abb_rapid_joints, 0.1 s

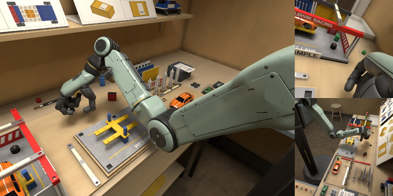R joints 49 29 90 38 -105 -49, 540 -328 869, -4 14 -99, 96 30 0, 17, tips 22 31 128, 23 82 130, 8 52 90, -14 49 80. Torso joints 585. Base. Camera 326 148 1292, -6 -82 -57, -100 2 8
MoveAbsJ [49.3,28.9,89.8,38.5,-105.1,-48.7], vmax, fine, tool0;
g_MoveTo 17.4;
Set_thumb [22.0,30.7,128.3];
Set_index [23.0,82.1,130.0];
Set_middle [8.1,52.2,89.5];
Set_ring [-13.5,48.5,79.6];
Set_torso [585.5];
Set_base [0.0,0.0,0.0];

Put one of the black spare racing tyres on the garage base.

MoveAbsJ [48.3,30.4,86.4,37.9,-103.1,-49.2], vmax, fine, tool0;
g_MoveTo 17.9;
Set_thumb [22.0,29.9,128.7];
Set_middle [8.2,52.2,89.6];
Set_ring [-13.5,48.8,79.5];
